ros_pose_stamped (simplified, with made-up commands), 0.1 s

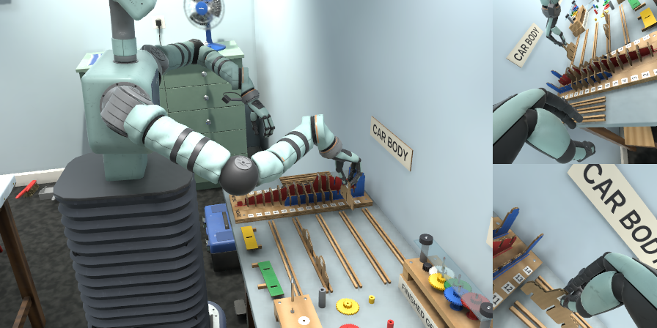R 615 -153 112, 4 0 -100, 100 7 4, 0, tips 13 32 104, 17 44 106, 3 45 105. L 408 193 137, 0 0 -100, -70 71 0, 30, tips 12 -18 105, 18 -60 106, 4 -61 105. Base. Camera 265 -1309 751, 5 90 -43, 100 -8 -5
right_pose: {position: {x: 0.6151, y: -0.1528, z: 0.1121}, orientation: {x: 0.680, y: 0.733, z: 0.014, w: 0.016}}
right_gripper: {position: 0.0000}
right_thumb: {thumb_x: 0.0129, thumb_y: 0.0322, thumb_z: 0.1042}
right_index: {index_x: 0.0174, index_y: 0.0441, index_z: 0.1056}
right_middle: {middle_x: 0.0034, middle_y: 0.0446, middle_z: 0.1052}
left_pose: {position: {x: 0.4077, y: 0.1927, z: 0.1368}, orientation: {x: 0.380, y: -0.925, z: 0.000, w: 0.000}}
left_gripper: {position: 0.0298}
left_thumb: {thumb_x: 0.0125, thumb_y: -0.0180, thumb_z: 0.1048}
left_index: {index_x: 0.0179, index_y: -0.0602, index_z: 0.1060}
left_middle: {middle_x: 0.0036, middle_y: -0.0605, middle_z: 0.1055}
base: {forward: 0.0000, left: 0.0000, turn_left: 0.000}

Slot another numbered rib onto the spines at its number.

right_pose: {position: {x: 0.6138, y: -0.1023, z: 0.1314}, orientation: {x: 0.680, y: 0.733, z: 0.018, w: 0.016}}
right_thumb: {thumb_x: 0.0139, thumb_y: 0.0424, thumb_z: 0.1006}
right_index: {index_x: 0.0167, index_y: 0.0369, index_z: 0.1026}
right_middle: {middle_x: 0.0036, middle_y: 0.0418, middle_z: 0.1040}
left_pose: {position: {x: 0.4076, y: 0.1927, z: 0.1368}, orientation: {x: 0.380, y: -0.925, z: 0.000, w: 0.000}}
left_gripper: {position: 0.0300}
left_thumb: {thumb_x: 0.0122, thumb_y: -0.0181, thumb_z: 0.1048}
left_index: {index_x: 0.0179, index_y: -0.0603, index_z: 0.1060}
left_middle: {middle_x: 0.0039, middle_y: -0.0609, middle_z: 0.1054}
base: {forward: 0.0000, left: -0.0001, turn_left: 0.000}
